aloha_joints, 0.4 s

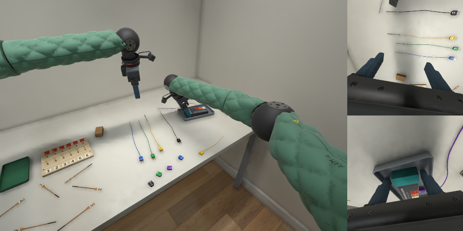R joints 86 -10 -93 50 65 -94 112, 942 234 809, 26 -33 -91, 79 61 0, 66. L joints 114 66 -104 111 92 -88 165, 735 417 1013, 18 5 -98, -84 -51 -18, 92. Torso joints 541. Camera 148 37 1320, 79 27 -55, 33 -94 0
[1.995, 1.152, -1.823, 1.943, 1.601, -1.540, 2.887, 0.84, 1.496, -0.172, -1.624, 0.865, 1.134, -1.646, 1.962, 0.60, 0.541]

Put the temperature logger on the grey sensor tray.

[1.995, 1.152, -1.823, 1.943, 1.602, -1.541, 2.886, 0.84, 1.590, -0.175, -1.593, 0.892, 1.195, -1.723, 1.957, 0.95, 0.541]
